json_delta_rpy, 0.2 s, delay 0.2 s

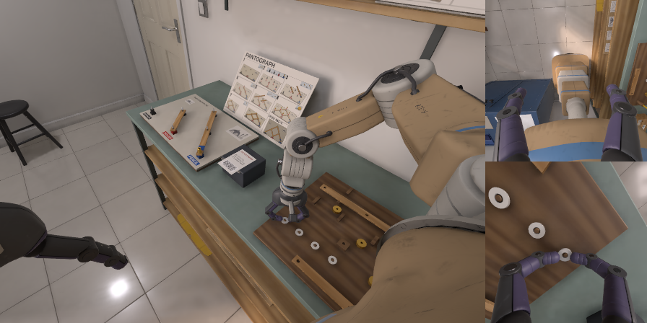R 316 -420 18, 1 0 -100, 72 70 0, 14, tips 0 -17 130, 0 13 131. L 283 48 351, -1 0 -100, 0 -100 0, 126, tips 0 75 146, 0 -74 147. Base. Head -40 42. Camera 81 -56 637, 57 -48 -67, -64 -77 0

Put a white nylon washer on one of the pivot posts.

{"right": {"position": {"x": -0.2, "y": 0.0, "z": 35.5}, "grip": 0.00}}
